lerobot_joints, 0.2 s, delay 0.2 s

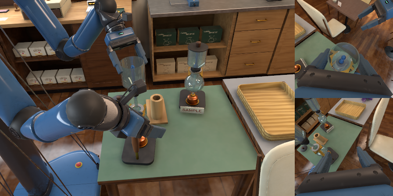R joints 34 21 108 45 -107 128, 562 -359 1134, 54 46 -71, 64 -77 0, 80. L joints -28 23 115 23 -96 158, 524 -122 1180, 34 -62 -70, -88 -48 0, 85. Torso joints 786. Base. Camera 552 -796 1583, 2 77 -63, 100 -6 -4
{"right_j1.pos": 34.1, "right_j2.pos": 20.9, "right_j3.pos": 107.6, "right_j4.pos": 45.3, "right_j5.pos": -106.7, "right_j6.pos": 128.2, "right_grip.pos": 85, "left_j1.pos": -28.3, "left_j2.pos": 22.7, "left_j3.pos": 114.6, "left_j4.pos": 22.9, "left_j5.pos": -96.4, "left_j6.pos": 158.1, "left_grip.pos": 90, "t1.pos": 785.6, "forward.pos": 0.0, "left.pos": 0.0, "turn_left.pos": 0.0}

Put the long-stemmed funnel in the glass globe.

{"right_j1.pos": 34.1, "right_j2.pos": 20.9, "right_j3.pos": 107.6, "right_j4.pos": 45.3, "right_j5.pos": -106.7, "right_j6.pos": 128.2, "right_grip.pos": 85, "left_j1.pos": -28.3, "left_j2.pos": 16.6, "left_j3.pos": 110.1, "left_j4.pos": 22.8, "left_j5.pos": -86.7, "left_j6.pos": 154.1, "left_grip.pos": 80, "t1.pos": 785.8, "forward.pos": 0.0, "left.pos": 0.0, "turn_left.pos": 0.0}
